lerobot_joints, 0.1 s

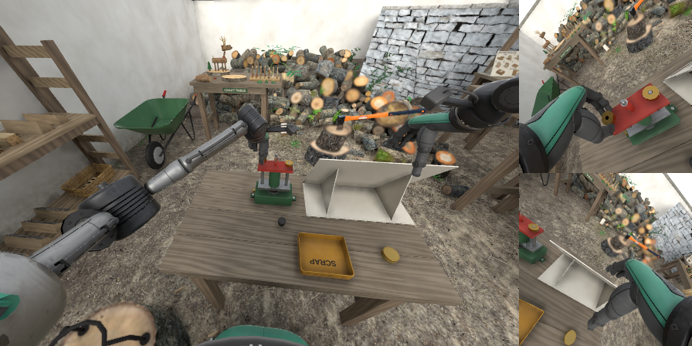R joints 52 72 -32 114 -114 82 -147, 487 -325 346, 0 0 -100, 100 0 0, 96, tips 15 -12 123, 21 106 124, 4 106 125, -13 107 122, -28 104 102. L joints 63 17 -56 78 30 -79 45, 615 43 219, 0 0 -100, -100 3 0, 22, tips 15 -28 124, 24 -65 126, 6 -64 125, -10 -40 60, -21 -39 55. Torso joints 346. Base. Head 5 40. Camera 101 6 610, 74 7 -67, 9 -100 0
{"right_j1.pos": 52.2, "right_j2.pos": 71.6, "right_j3.pos": -32.3, "right_j4.pos": 114.2, "right_j5.pos": -114.0, "right_j6.pos": 81.6, "right_j7.pos": -146.7, "right_grip.pos": 100, "right_thumb_x.pos": 14.9, "right_thumb_y.pos": -12.0, "right_thumb_z.pos": 123.1, "right_index_x.pos": 21.1, "right_index_y.pos": 105.7, "right_index_z.pos": 124.2, "right_middle_x.pos": 3.9, "right_middle_y.pos": 106.3, "right_middle_z.pos": 125.3, "right_ring_x.pos": -12.6, "right_ring_y.pos": 106.7, "right_ring_z.pos": 121.6, "right_little_x.pos": -28.2, "right_little_y.pos": 104.4, "right_little_z.pos": 102.2, "left_j1.pos": 62.8, "left_j2.pos": 17.0, "left_j3.pos": -55.9, "left_j4.pos": 78.1, "left_j5.pos": 30.3, "left_j6.pos": -79.3, "left_j7.pos": 44.9, "left_grip.pos": 22, "left_thumb_x.pos": 14.9, "left_thumb_y.pos": -27.7, "left_thumb_z.pos": 124.0, "left_index_x.pos": 24.4, "left_index_y.pos": -64.6, "left_index_z.pos": 125.6, "left_middle_x.pos": 6.5, "left_middle_y.pos": -64.0, "left_middle_z.pos": 125.2, "left_ring_x.pos": -9.5, "left_ring_y.pos": -40.2, "left_ring_z.pos": 60.4, "left_little_x.pos": -20.9, "left_little_y.pos": -39.2, "left_little_z.pos": 54.5, "t1.pos": 345.8, "forward.pos": 0.0, "left.pos": 0.0, "turn_left.pos": 0.0, "pan.pos": 5.1, "tilt.pos": 39.9}

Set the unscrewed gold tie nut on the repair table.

{"right_j1.pos": 52.2, "right_j2.pos": 71.7, "right_j3.pos": -32.3, "right_j4.pos": 114.2, "right_j5.pos": -114.0, "right_j6.pos": 81.5, "right_j7.pos": -146.7, "right_grip.pos": 100, "right_thumb_x.pos": 14.9, "right_thumb_y.pos": -12.0, "right_thumb_z.pos": 123.1, "right_index_x.pos": 21.1, "right_index_y.pos": 105.6, "right_index_z.pos": 124.2, "right_middle_x.pos": 3.9, "right_middle_y.pos": 106.3, "right_middle_z.pos": 125.3, "right_ring_x.pos": -12.6, "right_ring_y.pos": 106.7, "right_ring_z.pos": 121.6, "right_little_x.pos": -28.2, "right_little_y.pos": 104.3, "right_little_z.pos": 102.2, "left_j1.pos": 64.0, "left_j2.pos": 16.6, "left_j3.pos": -55.5, "left_j4.pos": 78.3, "left_j5.pos": 30.5, "left_j6.pos": -81.3, "left_j7.pos": 45.0, "left_grip.pos": 7, "left_thumb_x.pos": 16.1, "left_thumb_y.pos": -39.8, "left_thumb_z.pos": 120.6, "left_index_x.pos": 22.7, "left_index_y.pos": -57.3, "left_index_z.pos": 123.3, "left_middle_x.pos": 6.2, "left_middle_y.pos": -58.5, "left_middle_z.pos": 122.8, "left_ring_x.pos": -9.5, "left_ring_y.pos": -40.3, "left_ring_z.pos": 58.6, "left_little_x.pos": -20.8, "left_little_y.pos": -40.2, "left_little_z.pos": 52.9, "t1.pos": 345.9, "forward.pos": -0.1, "left.pos": 0.0, "turn_left.pos": 0.0, "pan.pos": 5.2, "tilt.pos": 39.9}
